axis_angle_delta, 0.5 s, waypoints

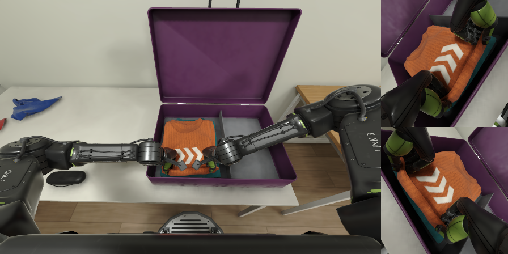R 347 -86 73, -23 -11 -97, 90 36 -26, 1, tips 21 30 124, 21 48 125, 3 44 124, -12 47 121, -28 49 109. L 340 92 70, -25 10 -96, -89 36 28, 4, tips 15 -27 124, 21 -47 124, 5 -46 124, -12 -47 122, -28 -49 110. Base. Head 0 52. Camera 99 0 674, 61 0 -79, 0 -100 0

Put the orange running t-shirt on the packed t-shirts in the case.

right position: -0.1 -0.1 0.0; rotation: -0.66 0.73 0.17 0.2; gripper: 3.8; thumb: -0.7 -1.0 0.1; index: -0.1 2.8 0.0; middle: 0.1 2.9 0.1; ring: 0.0 2.4 0.0; little: 0.0 2.3 0.0
left position: -0.2 0.1 -0.3; rotation: 0.31 0.93 -0.21 0.5; gripper: 3.9; thumb: 0.1 0.7 0.1; index: 0.0 -2.9 0.0; middle: -0.1 -3.0 0.1; ring: 0.0 -2.3 0.0; little: 0.1 -2.4 0.0
base: 0.0 0.0 0.0
head: -0.1 0.1
